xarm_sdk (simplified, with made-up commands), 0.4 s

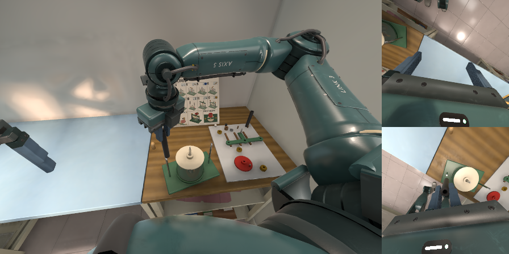R 389 -72 1143, 18 9 -98, 44 -90 0, 18. L 338 214 1201, 0 0 -100, 0 100 0, 110. Base. Camera 106 -34 1410, 69 -31 -66, -42 -91 0
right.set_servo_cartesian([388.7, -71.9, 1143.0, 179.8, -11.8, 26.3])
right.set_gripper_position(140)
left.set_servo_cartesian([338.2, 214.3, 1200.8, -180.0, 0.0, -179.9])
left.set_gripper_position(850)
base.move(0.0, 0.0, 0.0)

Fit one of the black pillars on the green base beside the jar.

right.set_servo_cartesian([388.0, -70.9, 1131.7, 180.0, -11.8, 26.3])
right.set_gripper_position(2)
left.set_servo_cartesian([338.0, 214.0, 1200.8, -180.0, 0.0, -179.9])
base.move(-0.1, -0.1, 0.0)
